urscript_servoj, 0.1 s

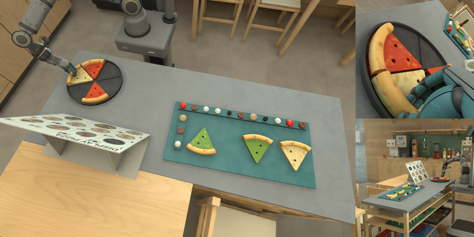R joints 66 54 44 73 -2 81 -117, 438 -214 35, 1 -1 -100, 5 100 -1, 14, tips 13 26 104, 18 53 105, 4 54 105. Torso joints 464. Base. Camera 880 445 763, -40 -11 -91, -24 97 -1
servoj([1.1549, 0.9380, 0.7629, 1.2810, -0.0361, 1.4127, -2.0482])
rq_move(210)
set_thumb([0.013, 0.026, 0.104])
set_index([0.018, 0.053, 0.105])
set_middle([0.004, 0.054, 0.105])
set_torso([0.464])
set_base([0.000, 0.000, 0.0000])

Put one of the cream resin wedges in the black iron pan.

servoj([1.1540, 0.9905, 0.7621, 1.2353, -0.0195, 1.4485, -2.0627])
rq_move(255)
set_thumb([0.015, 0.045, 0.097])
set_index([0.017, 0.041, 0.101])
set_middle([0.004, 0.046, 0.102])
